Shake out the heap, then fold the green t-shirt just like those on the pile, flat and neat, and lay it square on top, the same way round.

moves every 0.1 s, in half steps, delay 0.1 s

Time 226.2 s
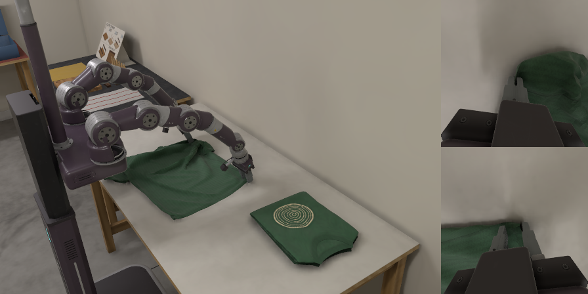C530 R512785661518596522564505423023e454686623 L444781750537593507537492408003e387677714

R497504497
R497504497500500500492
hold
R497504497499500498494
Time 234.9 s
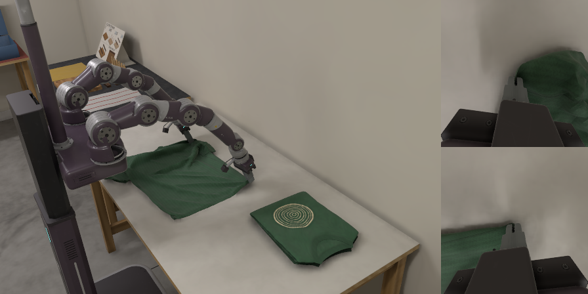C530 R516782652526595515562496421003e456678621 L444781750537593507537492408003e387677714

R505496488
R505498488
R496498501 L499498498
hold
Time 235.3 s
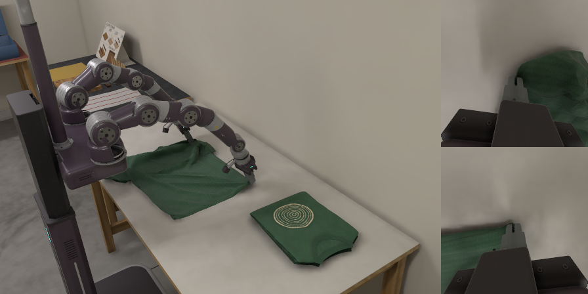C530 R517782651526595516562496421003e456678620 L445781750537593507537492408003e387677714

hold
hold
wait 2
L497504500
L496508501500500500510
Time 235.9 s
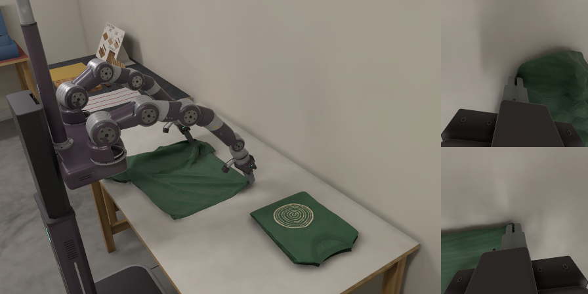C530 R516782651526595515562496421003e456678620 L445782750537593507537492408005e387678714

L496506501
hold
hold
hold
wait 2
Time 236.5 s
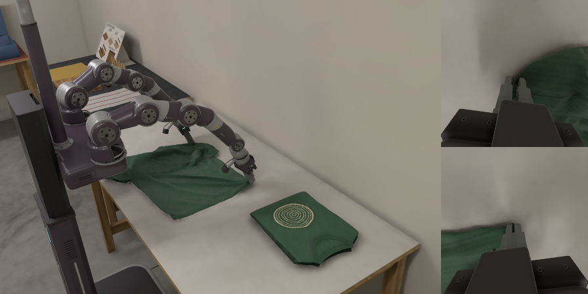C530 R516782651526595515562495421003e456678620 L444782750537593507537492408013e387679714

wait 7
L494498502504502505500
L491500505509502511500
L490500506511502512500
L492498507508502512500
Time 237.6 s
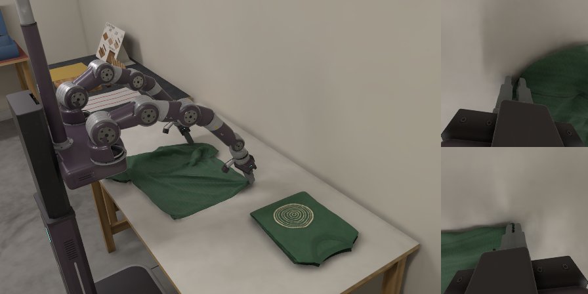C530 R516782651526595515562495421003e456678620 L443783752531594511536499407013e389677714

L495498504507502508500
L497498500503500503500
hold
hold
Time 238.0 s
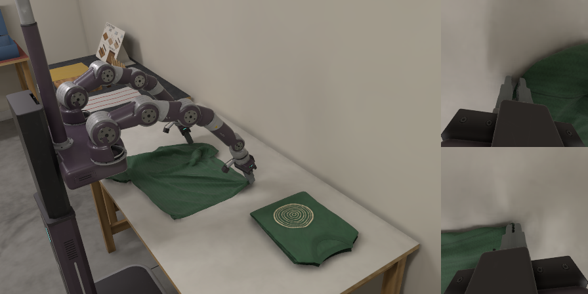C530 R516782651526595515562495421003e456678620 L443783752528595513536502407013e390677714

L497498500
hold
L499500498
L500502500
hold
L499500498
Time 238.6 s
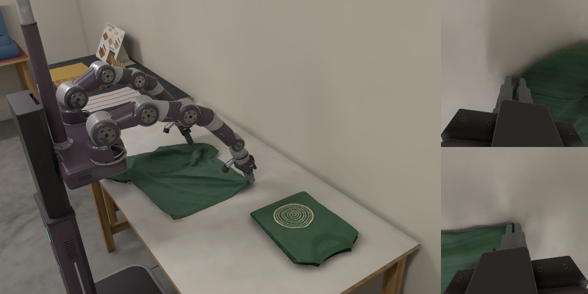C530 R516782651526595515562495421003e456678620 L443783752528595513536502407013e390678714

L499502498
hold
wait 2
R500498497
R502498493 L499500498
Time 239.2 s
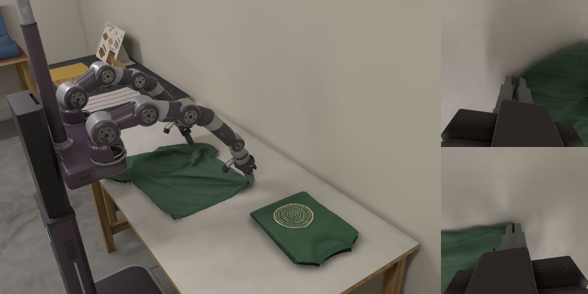C530 R516782651526595515562495422003e456678620 L443784752528595513536502407013e390678714

R502498490
R504498489 L499500498
R505498488
R505498488
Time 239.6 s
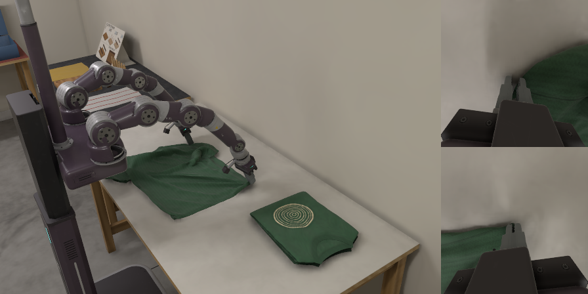C530 R517782649526595515562496421003e457678619 L443784752528595513536502407013e390678714

R504498489
R504496489 L499502498
R504496489
R505498490
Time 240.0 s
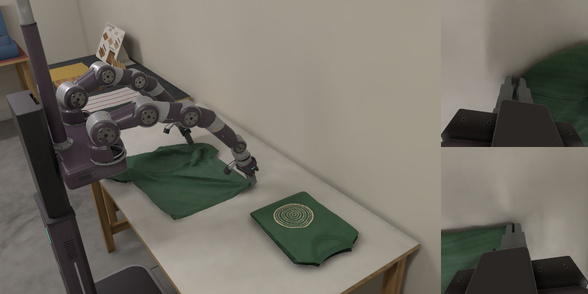C530 R519782647526595515562496421003e457678618 L443784752528595513536502407013e390678714

R505498490
R504498489499500498500
R504498489
R504498489 L499500498
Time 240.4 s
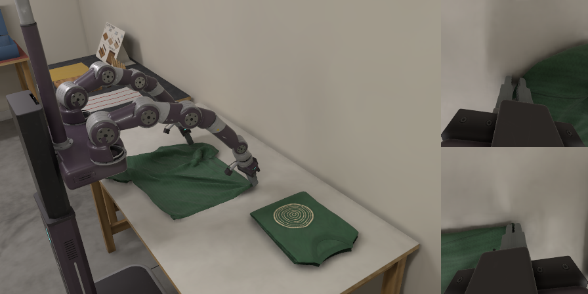C530 R520782645527595515562495422003e458679616 L443784752528595513536502407013e390678714

R505498488
R505498488
R504498489 L499502498
R504498489
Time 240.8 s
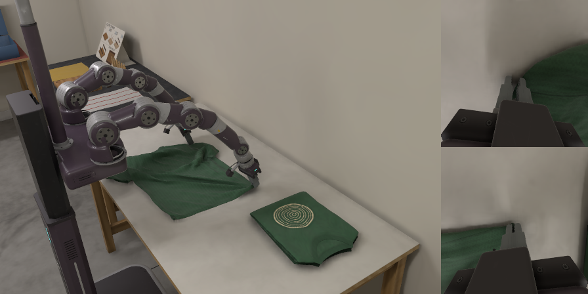C530 R521782643527595515562495422003e458679615 L443784752528595513536502407013e390678714

R504498489 L497500500
R504498489
R503498492 L499502498
R500498494
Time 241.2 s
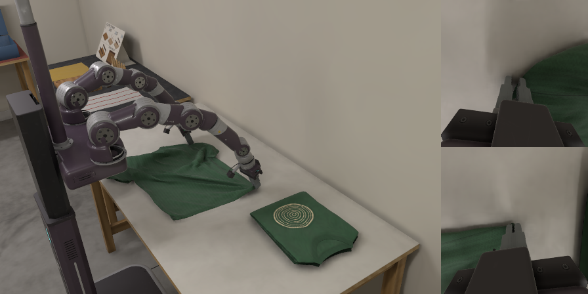C530 R522782640527595515562495422003e459679614 L443784752528595513536502407013e390679714

hold
hold
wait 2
R500498497
R503498492
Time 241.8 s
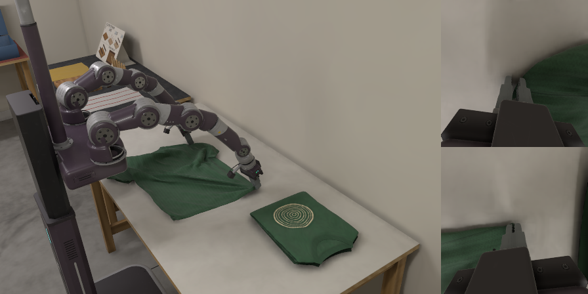C530 R522782640527595515562495422003e459680613 L443784752528595513536502407013e390679714

R504498489
R504498489
R505498490
R505498490
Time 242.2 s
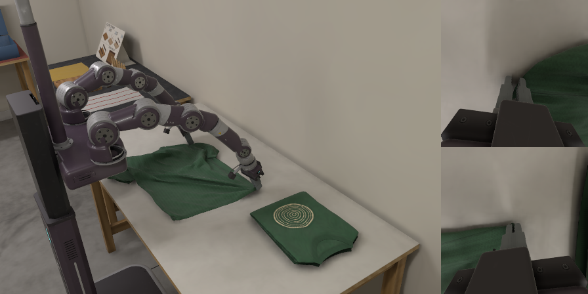C530 R524782638527595515562495422003e459680612 L443784752528595513536502407013e390679714

R505496488
R505496488
R504498489
R505498490
